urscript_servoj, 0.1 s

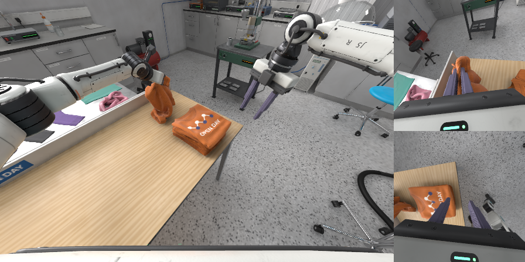R joints 101 40 -96 79 -74 86 -86, 545 -209 216, 1 18 -98, -82 -55 -11, 58. L joints 86 24 -90 54 58 -43 23, 807 196 196, 77 -7 -64, -26 -94 -22, 10. Torso joints 380. Base. Head 0 49. Camera 148 0 547, 66 0 -75, 0 -100 0
servoj([1.7700, 0.7036, -1.6793, 1.3763, -1.2876, 1.4970, -1.5049]) # right
rq_move(140) # right
servoj([1.4946, 0.4140, -1.5739, 0.9455, 1.0192, -0.7430, 0.4004]) # left
rq_move(235) # left
set_torso([0.380])
set_base([0.000, 0.000, 0.0000])
set_head([-0.0014, 0.8509])

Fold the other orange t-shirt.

servoj([1.7594, 0.7352, -1.6695, 1.3976, -1.2638, 1.4883, -1.4870]) # right
servoj([1.5481, 0.4731, -1.5790, 1.0395, 1.0220, -0.7838, 0.4371]) # left
rq_move(242) # left
set_torso([0.382])
set_head([0.0006, 0.8508])
